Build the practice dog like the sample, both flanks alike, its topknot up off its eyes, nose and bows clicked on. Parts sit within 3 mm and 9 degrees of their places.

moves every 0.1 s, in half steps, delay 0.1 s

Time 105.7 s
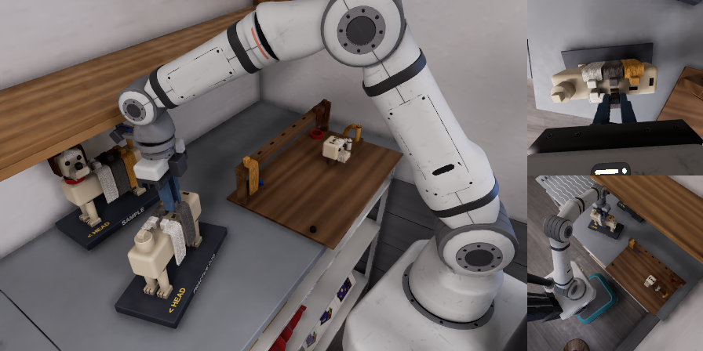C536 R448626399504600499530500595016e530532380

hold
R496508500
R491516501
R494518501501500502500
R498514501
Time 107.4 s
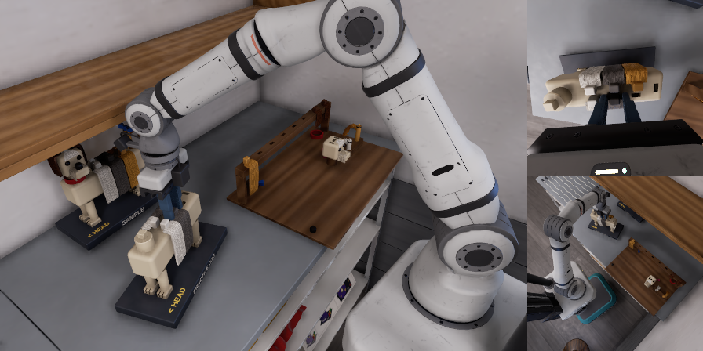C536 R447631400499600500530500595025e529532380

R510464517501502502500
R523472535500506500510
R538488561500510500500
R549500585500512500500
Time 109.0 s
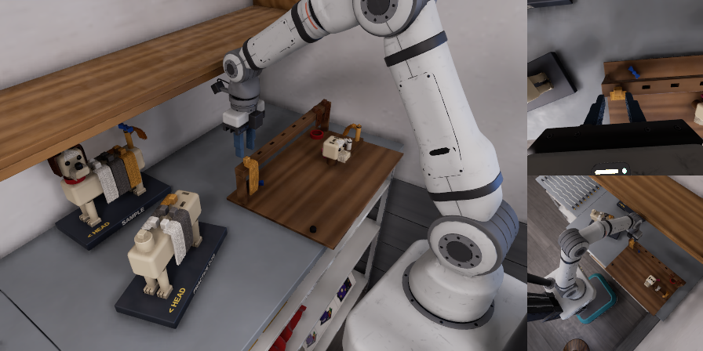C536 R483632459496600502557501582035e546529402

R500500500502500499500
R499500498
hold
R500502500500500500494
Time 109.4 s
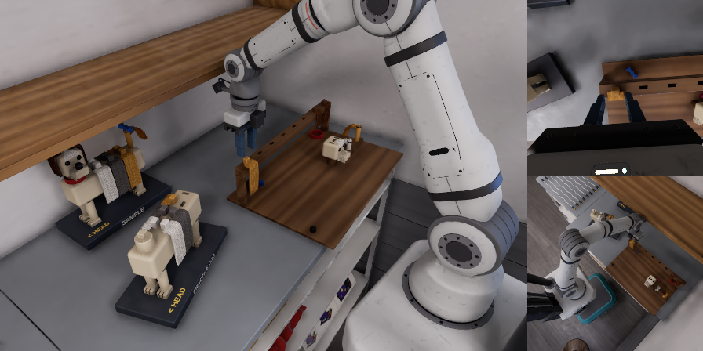C536 R483632459497600503557500582035e546529402

R500514500
R500528500
R498534501
R498532501
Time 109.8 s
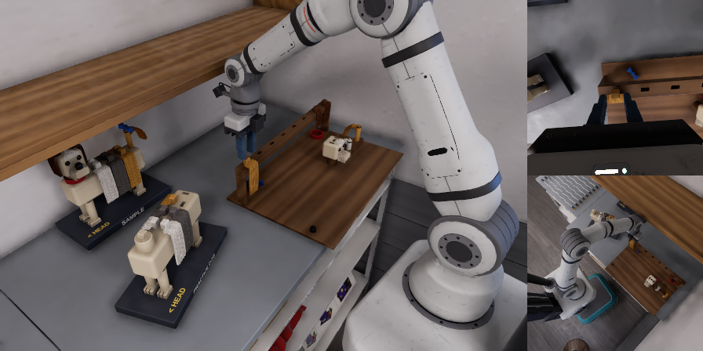C536 R483636459497600502557500582029e545530403

R500522500
hold
hold
R500498500501500502479
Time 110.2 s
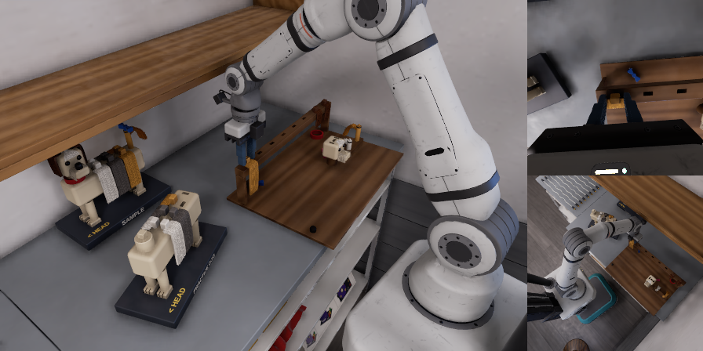C536 R483640459497600502557500582029e543532404

hold
hold
hold
hold
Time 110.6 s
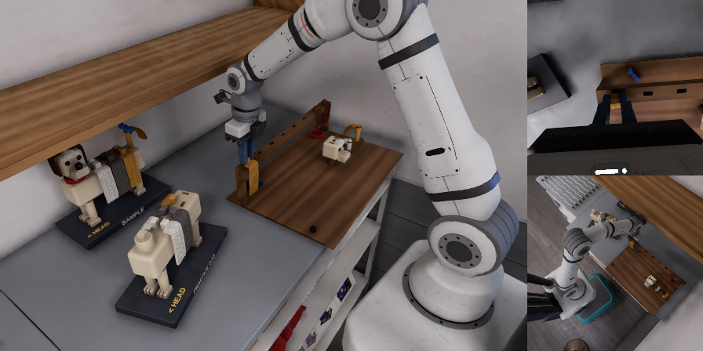C536 R483640459496600503557500582016e544531404

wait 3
R500484500
R501472497
R502474487500498500500
R500486472500496500500
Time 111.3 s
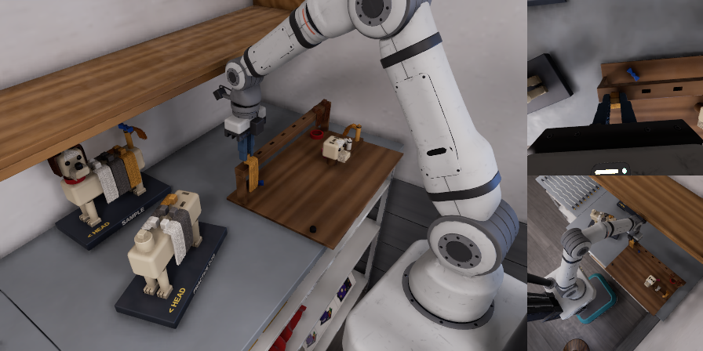C536 R483636459496600503557500582016e545531403

R488490451499494498500
R472486431498490497500
R455480415495486496500
R444474412495484496500
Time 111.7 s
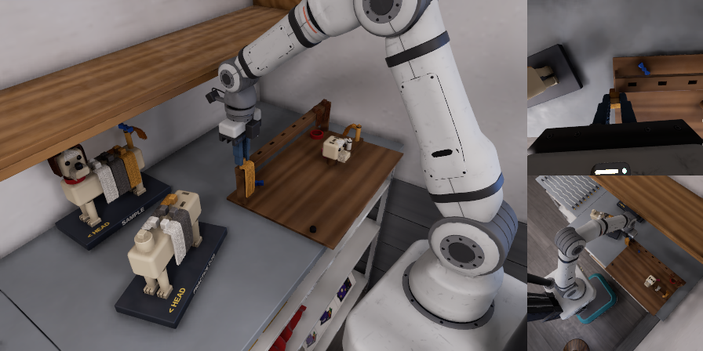C536 R480634448497600502553500585016e545528398

R437472412497484495500
R436472413498484497500
R436472413498484497500
R437474414499484498500
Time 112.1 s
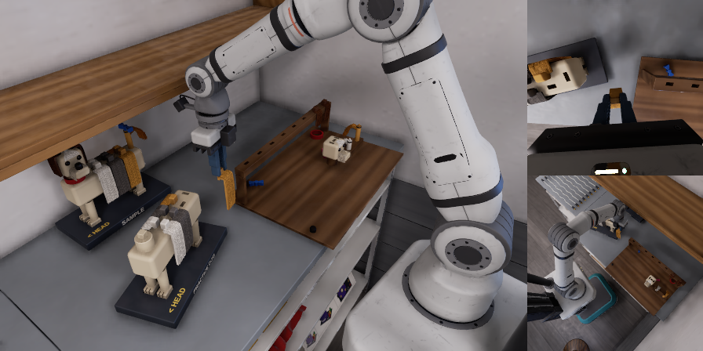C536 R467628430500600500543500590016e541528391

R435484415499484498500
R440496419497484499500
R451504436496488498500
R465506456497492499500
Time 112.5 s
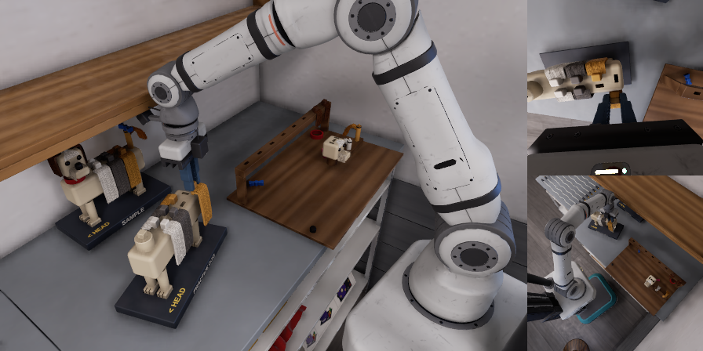C536 R455626413502600499532500595016e535529385

R480504477
R494500490500498500500
hold
hold
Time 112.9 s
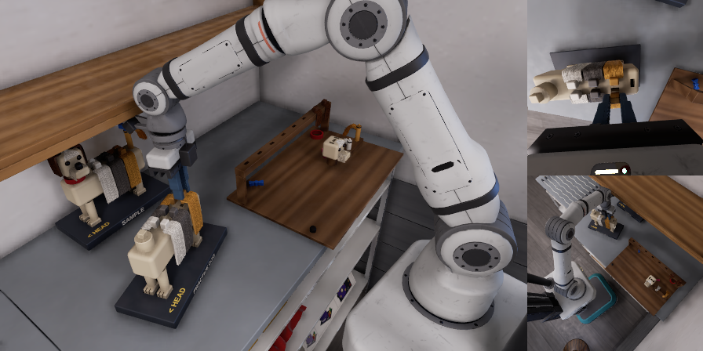C536 R451626408503600499530500596016e532531383

R495506503
R493514504
R492516502
R498510501
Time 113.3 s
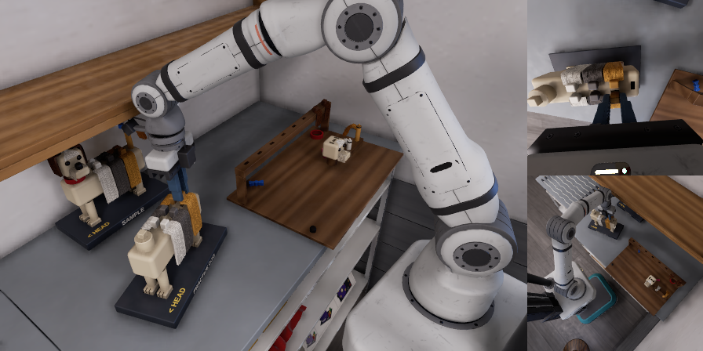C536 R450628408503600499530500596016e531532383

R500508500
R502510499499500503500
R500514500501500506500
R503512501502500508500
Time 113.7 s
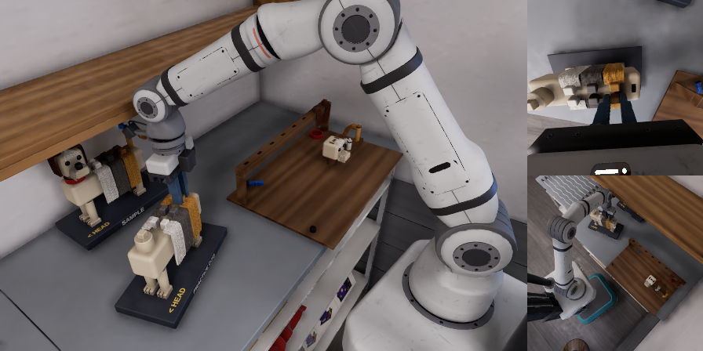C536 R450630408502600499530501596016e530532384

R503508501
R500502500
hold
hold
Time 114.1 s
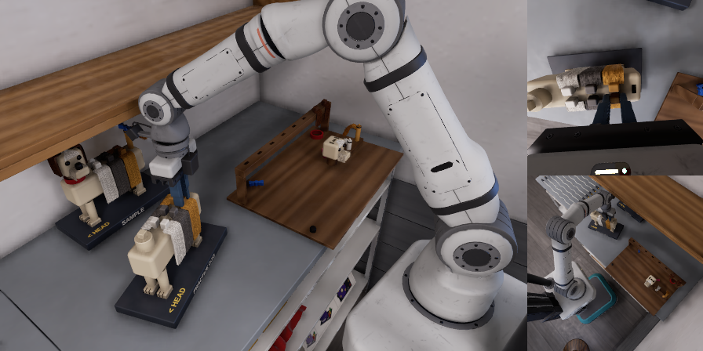C536 R450631409499600500530501596016e531532383

R500502500500500500510
R500502500500500500509
hold
hold
R500496500
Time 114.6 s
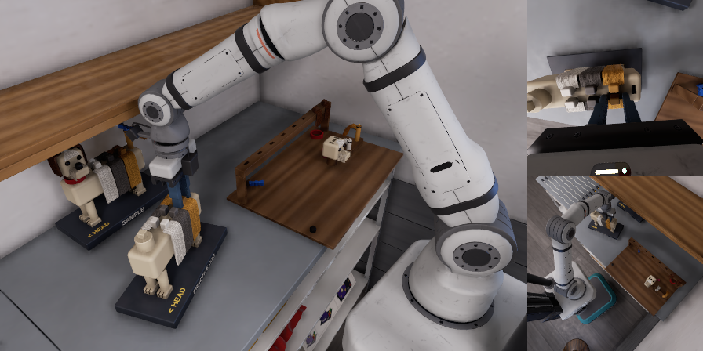C536 R450632409499600500530500596025e531532383

R502484499
R503470501498502501500
R509468504494510501500
R516476507489518502519
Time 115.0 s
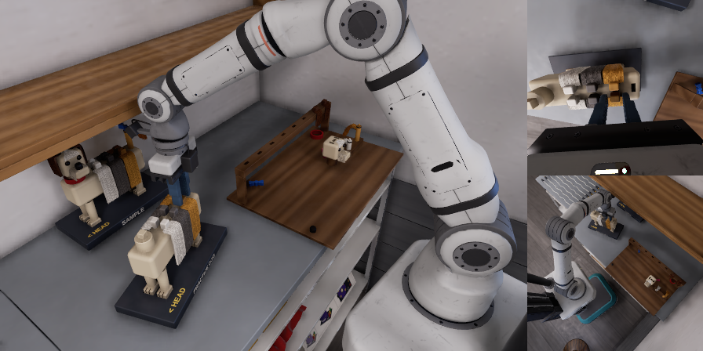C536 R451629409499600499530501595025e532531383

R522486510484524505500
R529492513480528505500
R532500516478532506500
R531504517479534503500
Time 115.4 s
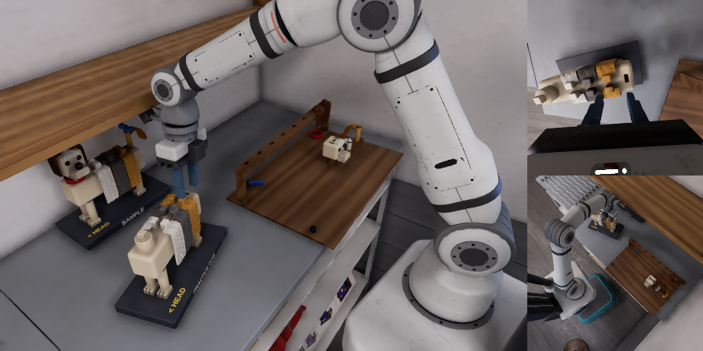C536 R455625411495599489544511589044e537529385

R531508517479534503500
R529512518479534503500
R530516520478532506500
R530518520478532506500
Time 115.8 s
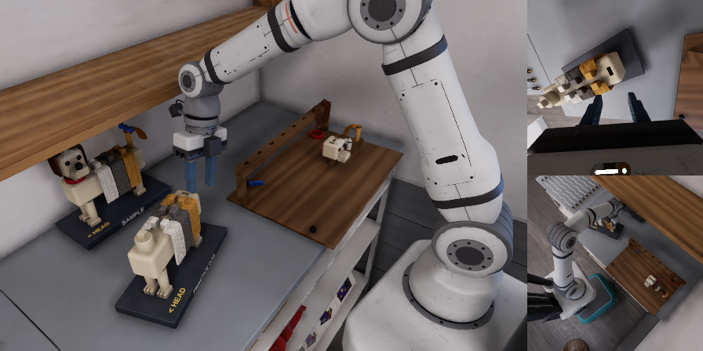C536 R461627414489596476563525573044e541527389

R528518521479534503500
R528520521479534503500
R528522521479532503500
R529522522479532503500
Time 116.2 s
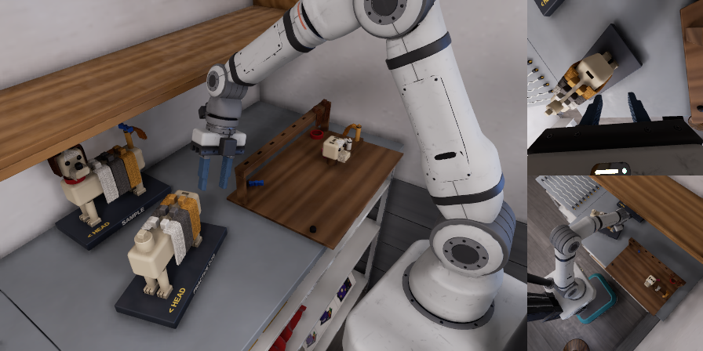C536 R467631419479591465577537551044e544527394

R529522522479534503500
R529522522479534503500
R529522522480534505500
R527522523480532505500
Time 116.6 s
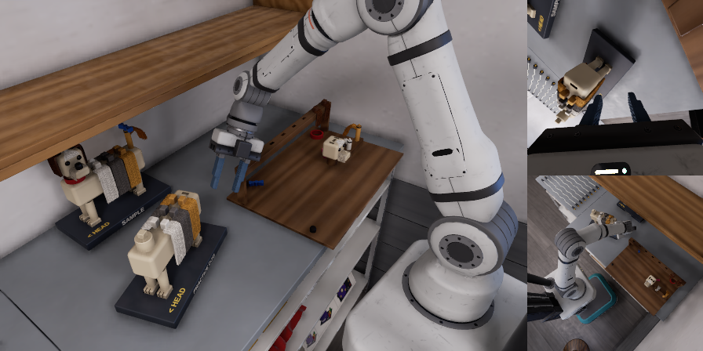C536 R472635423468585458585545526044e547528399

R527522523479532503500
R528520525479534503500
R528520525479534503500
R528522525479534503500
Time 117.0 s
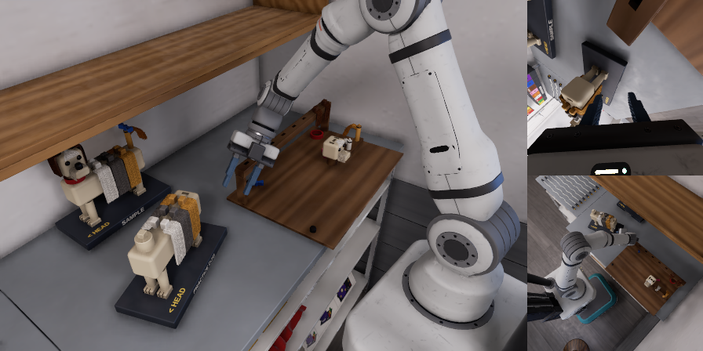C536 R478640429455577455587549498044e549529405

R527522526479532503500
R527522526480532505500
R527522526480534505500
R528522528479534503500
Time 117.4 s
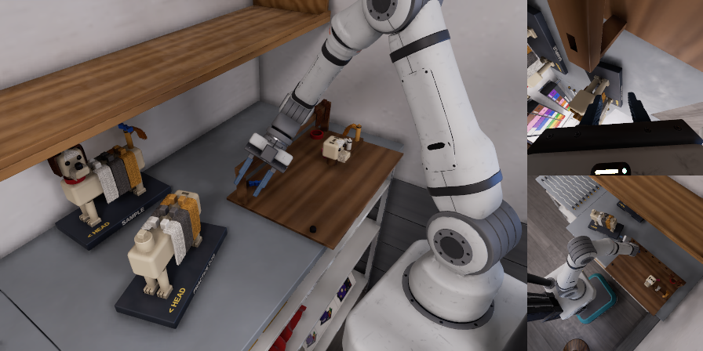C536 R484644434443569456582549470044e552532412

R526522529479534503500
R524522530479532503500
R522522531480532505500
R519520533480534505500
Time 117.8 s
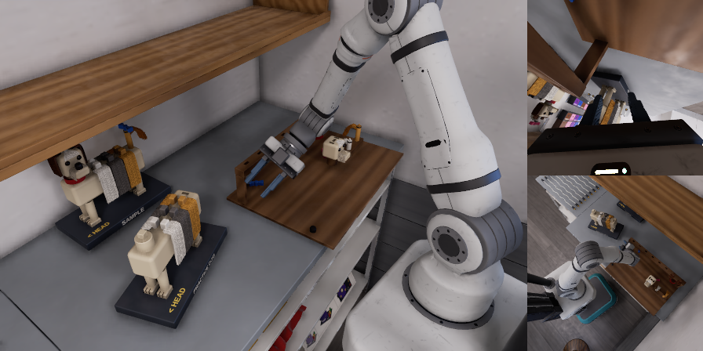C536 R489649440431561461571544445044e555535419

R516520535480534505500
R516520535479534503500
R513518539480534505500
R510518541480534505500
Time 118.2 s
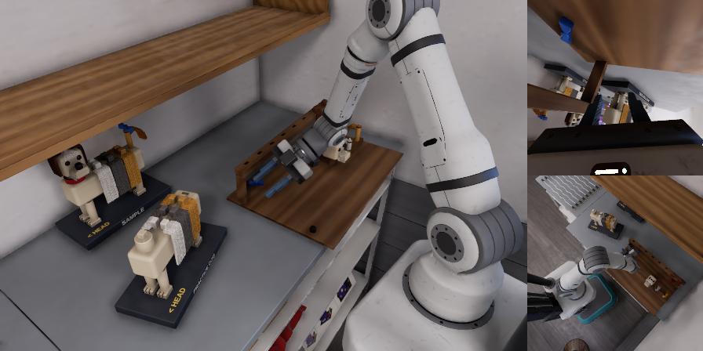C536 R493653447421554470554537424044e557539426

R508518542480534505500
R506518543480534505500
R506516543480534505500
R504516544480534505500
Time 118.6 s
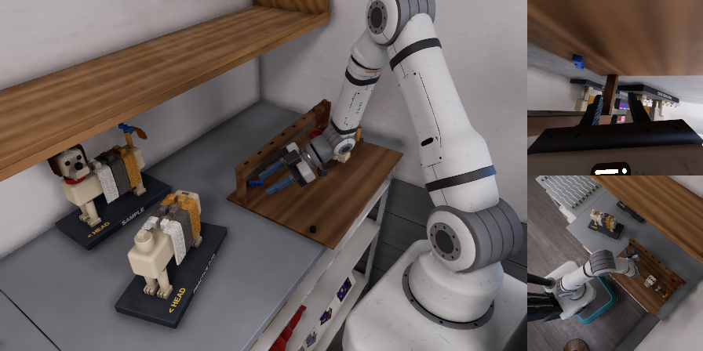C536 R494657456414547483532526409044e559544432

R504516544480534505500
R504518544481534507500
R504516544481534507500
R502518540482532506500
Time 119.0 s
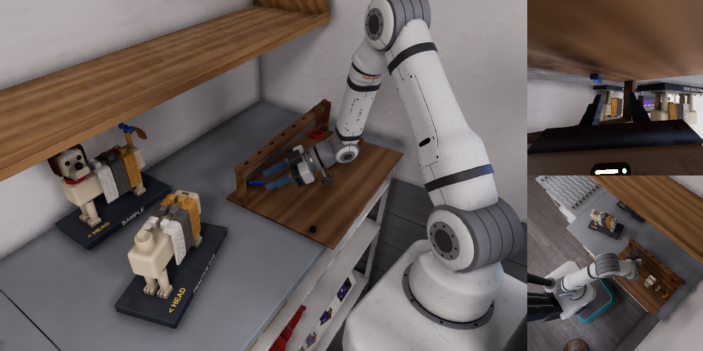C536 R495660465409542497509512401044e560548437

R501514534486526504500
R501510522489518502500
R500504512
hold
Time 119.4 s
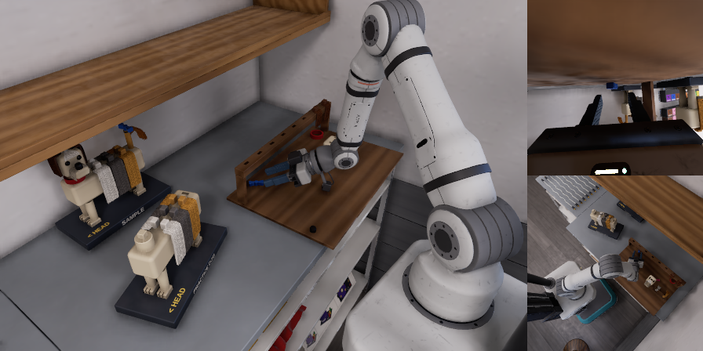C536 R496663472409540509490501400044e559551439

R500500500
hold
R500500500500502500494
R491504501500506500500
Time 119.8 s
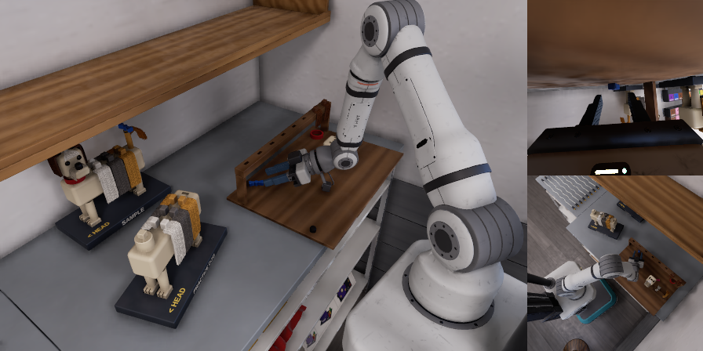C536 R496664472409540510489501401044e559551439

R482508501500508500500
R472512504500508500500
R469516506500506500500
R468516505500504500500
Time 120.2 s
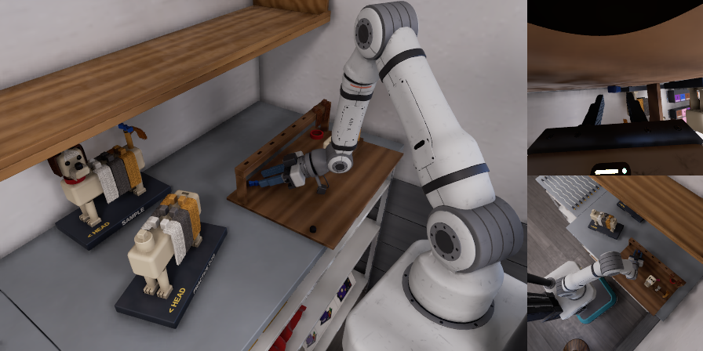C536 R492666473410540515484501401038e556552439

R472512504
R485506502
hold
R500500500
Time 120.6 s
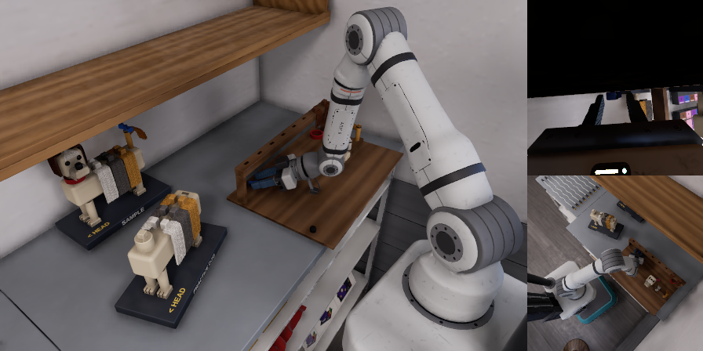C536 R487668473410540516483501401038e552555440

R500498500500500500462
hold
hold
hold
hold
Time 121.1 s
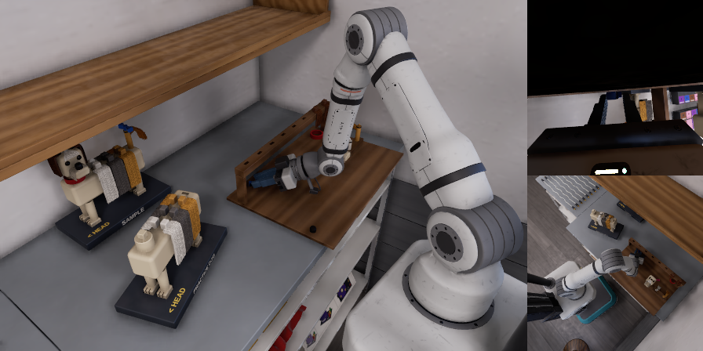C536 R487668474410540516483501401022e552555440

hold
hold
hold
R506492499500498500500
R516482495500494500500
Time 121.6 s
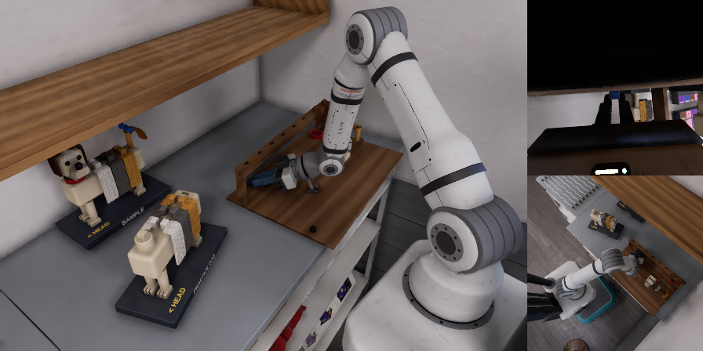C536 R487667474410540516483501401011e552555440

R537478488500486500500
R560480479501476502500
R582480474501468502500
R598480469500464500500
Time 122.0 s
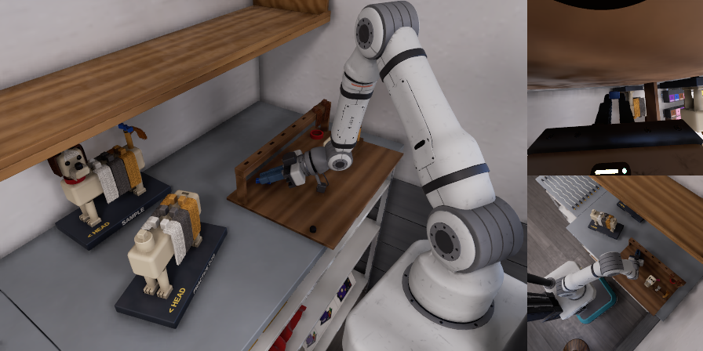C536 R494664471409540508492501400011e558552440

R604482468502460499500
R606486467502458499500
R605492469500458500500
R604496472500458500500
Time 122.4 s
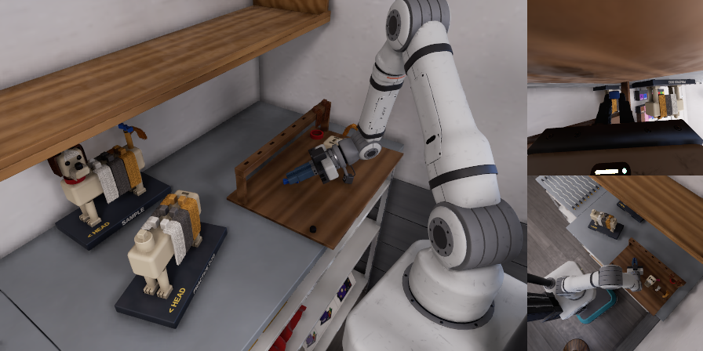C536 R514660465410540484518502402011e573550442

R604498477500458500500
R605500481500458500500
R603502487499458498500
R598508494499458498500
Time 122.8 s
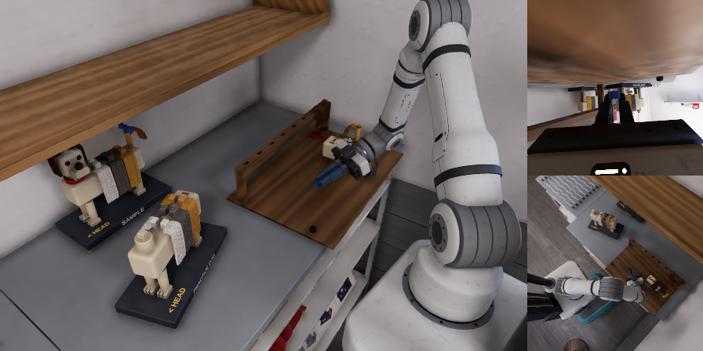C536 R536660461418540460545503411011e585552444

R587512507499460498500
R580516518500460500500
R569516527499460498500
R556518530499464498500
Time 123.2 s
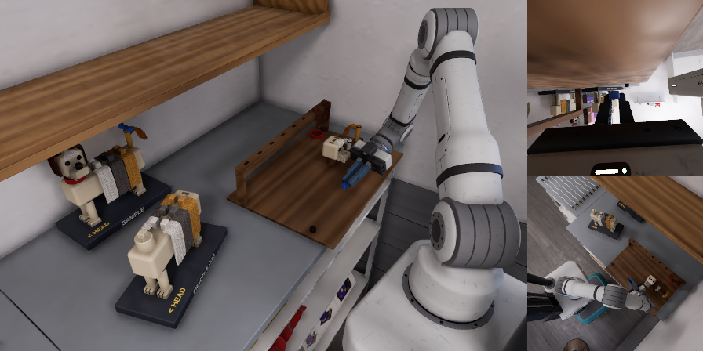C536 R554662462433541438568502427011e591559449

R537518525499474498500
R523518517500484500500
R511518507
R502516503
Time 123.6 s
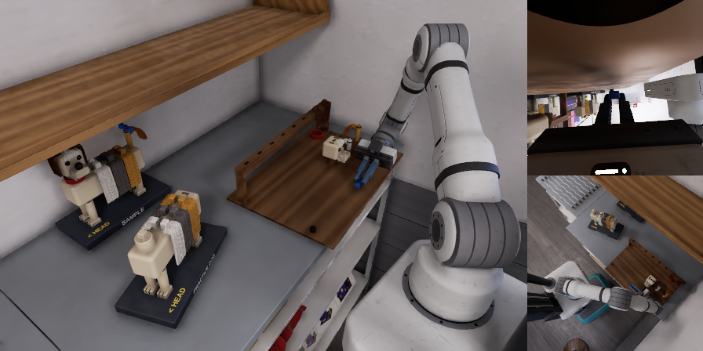C536 R563666466446541426581501441011e591567454

R500510500
hold
hold
hold
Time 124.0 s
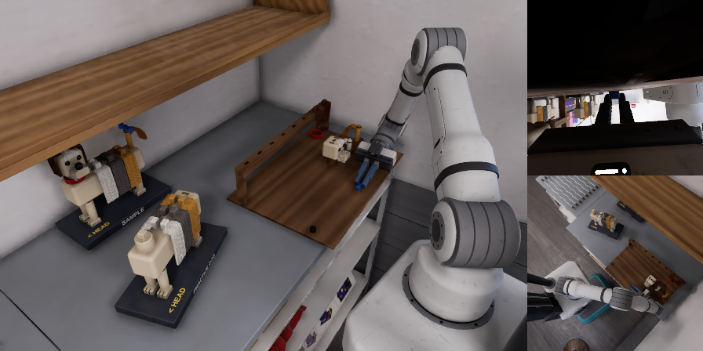C536 R564668467447541426581501442011e591569455

R500500500500500500510
R500500500500500500509
hold
hold
R500498500
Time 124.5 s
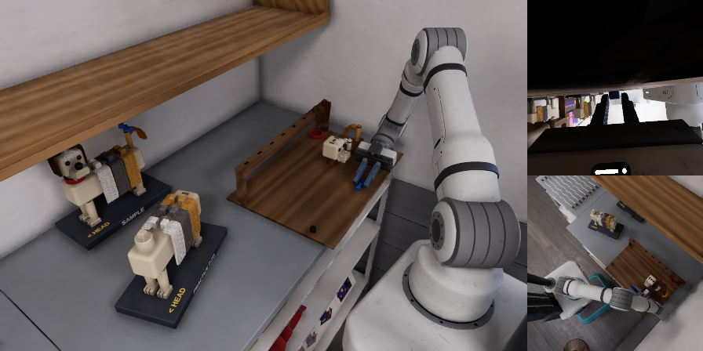C536 R564668467447541426581501442020e591569455

R500486500503498501500
R502474499505496501500
R502474496513492502500
R506482494518488503540
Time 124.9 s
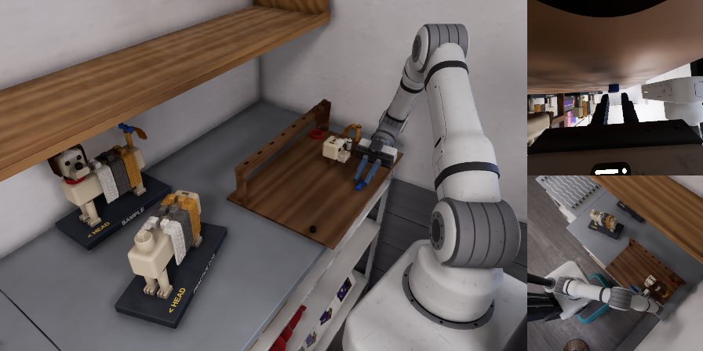C536 R564665467448542426582503443020e591566454

R508488493525484504540
R508492493530482504540
R508494493533480504537
R506496494534478506500
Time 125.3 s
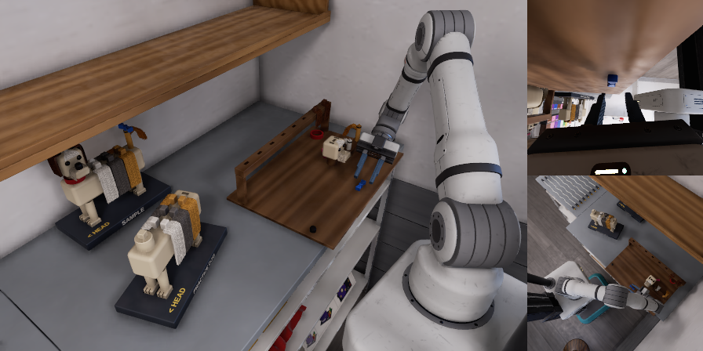C536 R565662465454555430588515455038e589559449

R507498496534478506500
R505500497534478506500
R504500500533480504500
R504500500533480504500
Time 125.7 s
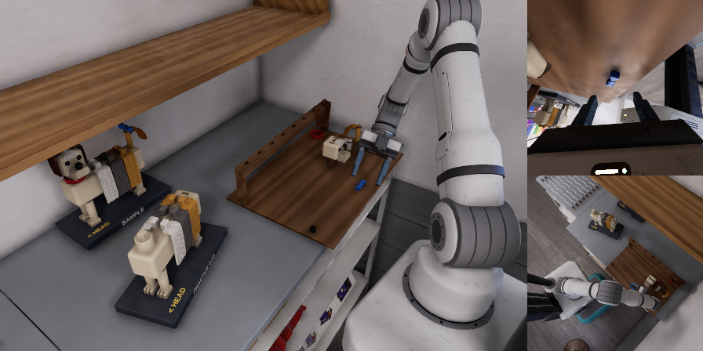C536 R566662465462569438592528474062e587551443

R503500498533478504500
R503498498531478505500
R503498501534480506500
R503500501534480506500
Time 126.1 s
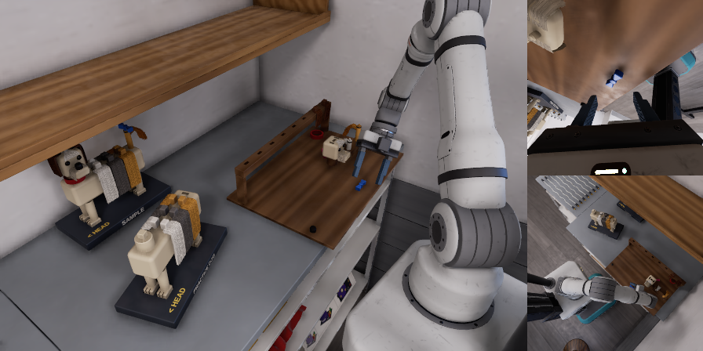C536 R567662465468580450594535495062e586543436

R503500501534480506500
R503502501533478504500
R503502501533480504500
R503502501533480504500
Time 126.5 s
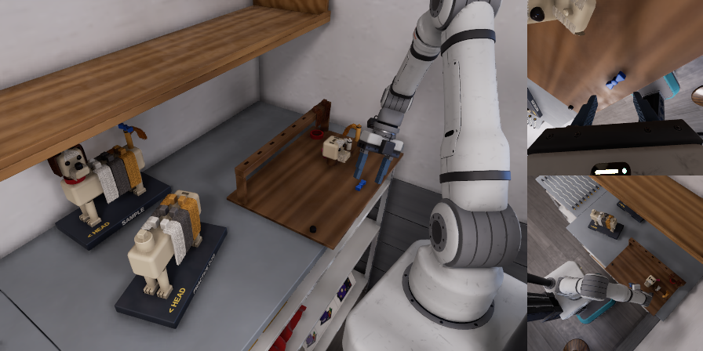C536 R568662465470589465591537517062e585537429

R501502502533480504500
R501502502533478504500
R501500502533478504500
R501500502534480506500
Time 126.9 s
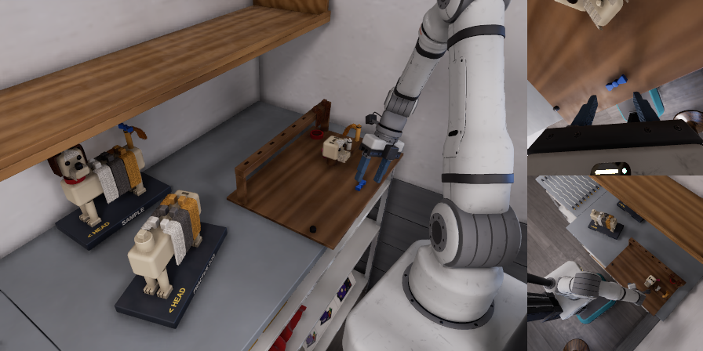C536 R568663465471594482586534539062e585532422

R499500503534480506500
R498500501533478504500
R499500503533478504500
R499500503533478504500
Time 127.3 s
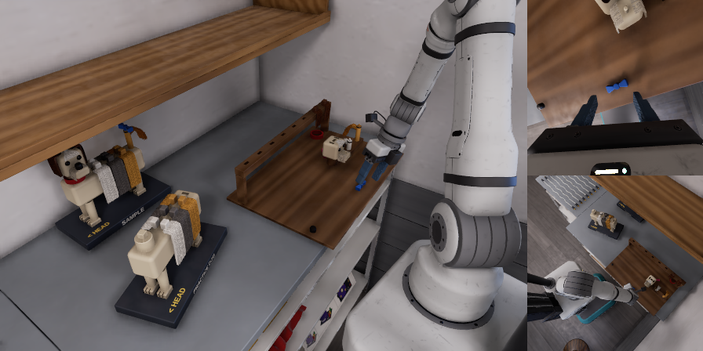C536 R568663466469595500578525558062e585528417

R500500504532478503500
R498500504533478502500
R496498505532478503500
R496496505531478501500
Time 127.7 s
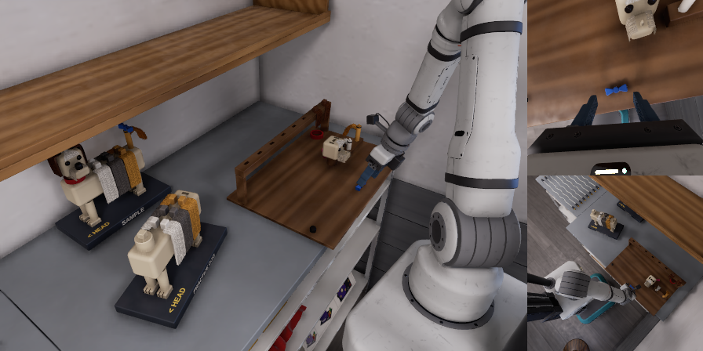C536 R567663467466592517567512573062e586526413

R497496506523482500500
R498498504518488499500
R499498503
hold
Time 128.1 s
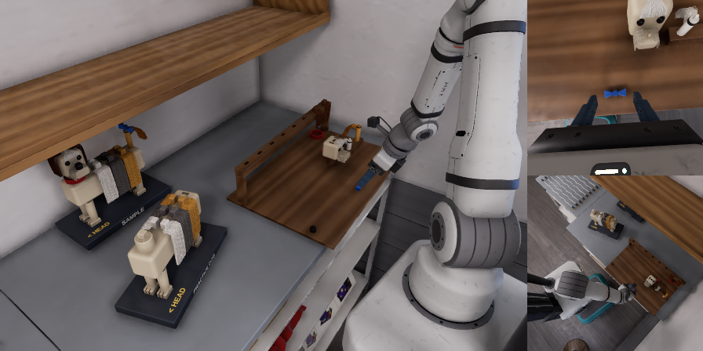C536 R567662468463589527559500581062e587526412

R500498500500498500500
hold
hold
R495514503501500502494
